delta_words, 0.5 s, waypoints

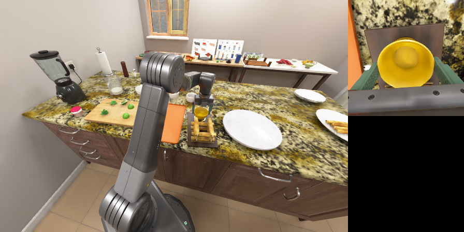R 180 500 592, 0 100 0, 100 0 -8, 95. Base. Head -42 42. Camera 643, 0 67 74, 100 0 0

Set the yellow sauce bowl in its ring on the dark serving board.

R left 1 down 6 tipaway 0 close 4 B500500500
